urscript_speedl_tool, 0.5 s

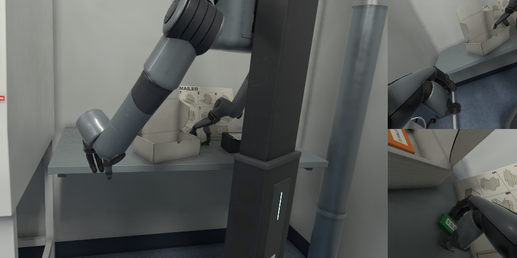R 68 405 1518, 8 98 20, -92 0 40, 53, tips 17 12 124, 27 82 125, 6 82 125, -16 83 121. L -228 345 880, 13 96 26, 47 17 -86, 28, tips 16 -25 124, 25 -68 125, 6 -69 125, -15 -69 121. Base. Camera 1224, 2 22 97, 100 -8 0

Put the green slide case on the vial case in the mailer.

speedl(in_tool([0.000, 0.000, 0.000, 0.00, 0.00, 0.00]), a=5) # right
rq_move(162) # right
set_thumb([0.000, 0.031, -0.004]) # right
set_index([-0.002, -0.017, -0.002]) # right
set_middle([0.000, -0.012, -0.002]) # right
set_ring([0.000, -0.008, 0.000]) # right
speedl(in_tool([0.000, 0.000, 0.000, 0.00, 0.00, 0.00]), a=5) # left
rq_move(182) # left
set_thumb([0.000, 0.000, 0.000]) # left
set_index([0.000, 0.000, 0.000]) # left
set_middle([0.000, 0.000, 0.000]) # left
set_ring([0.000, 0.000, 0.000]) # left
set_base([0.000, 0.000, 0.000])
